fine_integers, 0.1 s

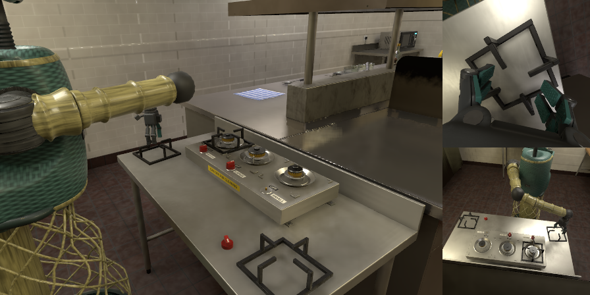R 479 463 910, 1 0 -100, 41 91 0, 89. Base. Camera 326 -1075 1475, 30 87 -38, 94 -33 -3
47901,46269,91032,6564,30627,-30,8866,0,0,0

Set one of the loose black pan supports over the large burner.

47935,46168,90675,6569,30628,-34,8863,10,0,-6
